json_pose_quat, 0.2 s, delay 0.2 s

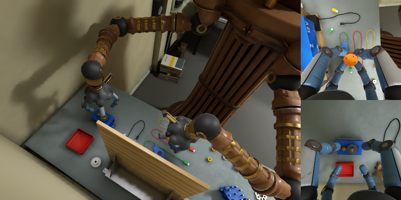R 722 -262 150, 0 0 -100, 37 93 0, 86, tips 0 -53 179, 53 0 179, 0 53 179, -53 0 179. L 565 89 210, 1 -34 -94, -50 -82 29, 35, tips 0 26 178, 27 -1 179, 0 -28 178, -27 -1 179. Base. Camera 883 231 965, -41 -39 -83, -77 63 9
{"right": {"position": [0.722, -0.262, 0.150], "rotation": [0.001, 0.189, 0.982, 0.002], "gripper": 0.086, "thumb": [0.000, -0.053, 0.179], "index": [0.053, 0.000, 0.179], "middle": [0.000, 0.053, 0.179], "ring": [-0.053, 0.000, 0.179]}, "left": {"position": [0.565, 0.089, 0.210], "rotation": [0.165, 0.952, -0.252, 0.050], "gripper": 0.035, "thumb": [0.000, 0.026, 0.178], "index": [0.027, -0.001, 0.179], "middle": [0.000, -0.028, 0.178], "ring": [-0.027, -0.001, 0.179]}, "base": [0.000, 0.000, 0.000]}

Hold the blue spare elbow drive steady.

{"right": {"position": [0.731, -0.252, 0.135], "rotation": [-0.001, 0.178, 0.984, 0.000], "index": [0.053, 0.000, 0.178], "middle": [0.000, 0.053, 0.178], "ring": [-0.053, 0.000, 0.178]}, "left": {"position": [0.564, 0.089, 0.210], "gripper": 0.020, "thumb": [0.000, 0.009, 0.169], "index": [-0.001, -0.001, 0.164], "middle": [-0.001, -0.005, 0.166], "ring": [0.002, -0.001, 0.163]}}
